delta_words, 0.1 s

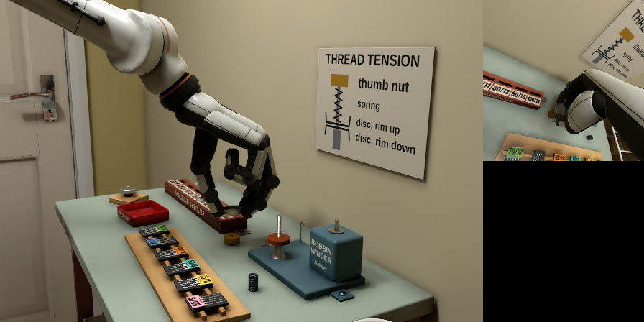R -15 246 765, 1 100 0, 97 -1 22, 25, tips 21 42 176, 34 89 178, 8 89 177, -14 60 80, -31 59 72. Camera 315, 0 22 98, 100 0 0

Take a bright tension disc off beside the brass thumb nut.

R left 2 down 12 away 2 tipaway 0 close 14t501512496i499493498m501494497r500500500l501500500
